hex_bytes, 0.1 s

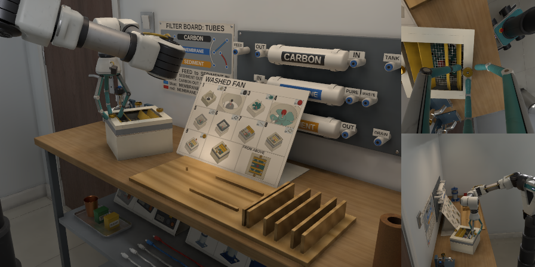R -316 375 1320, -1 100 0, -100 -1 7, 39, tips 0 -26 199, 23 13 200, -22 13 200. Base. Camera 513, 0 32 95, 100 1 0

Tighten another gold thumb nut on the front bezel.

800800800800800800D078008418007C57E27FE8497D97FF800800800
